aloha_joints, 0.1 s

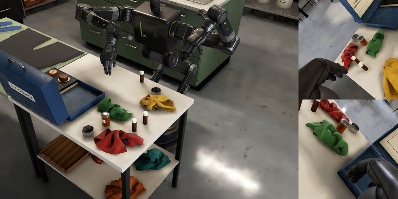R joints 114 22 -93 105 70 -72 68, 511 23 128, 0 0 -100, 94 35 0, 71, tips 15 3 125, 24 90 125, 6 90 125, -10 40 66, -21 39 59. L joints 135 78 -76 85 104 -102 -11, 420 468 334, 0 0 -100, -90 43 0, 96, tips 15 12 123, 21 -106 124, 4 -106 125, -13 -107 122, -28 -104 102. Torso joints 180. Base. Camera 1586 1029 1044, -65 -45 -61, -58 81 3
[2.348, 1.359, -1.335, 1.480, 1.812, -1.773, -0.185, 1.00, 0.015, 0.012, 0.123, 0.021, -0.106, 0.124, 0.004, -0.106, 0.125, -0.013, -0.107, 0.122, -0.028, -0.104, 0.102, 1.990, 0.382, -1.629, 1.836, 1.213, -1.265, 1.192, 0.74, 0.015, 0.003, 0.125, 0.024, 0.090, 0.125, 0.006, 0.090, 0.125, -0.010, 0.040, 0.066, -0.021, 0.039, 0.059, 0.180, 0.000, 0.000, 0.000]

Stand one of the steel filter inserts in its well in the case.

[2.349, 1.358, -1.334, 1.479, 1.812, -1.775, -0.185, 1.00, 0.015, 0.012, 0.123, 0.021, -0.106, 0.124, 0.004, -0.106, 0.125, -0.013, -0.107, 0.122, -0.028, -0.104, 0.102, 2.002, 0.258, -1.627, 1.799, 1.223, -1.260, 1.215, 0.74, 0.015, 0.003, 0.125, 0.024, 0.090, 0.125, 0.006, 0.090, 0.125, -0.010, 0.040, 0.066, -0.021, 0.039, 0.059, 0.179, 0.000, 0.000, 0.000]
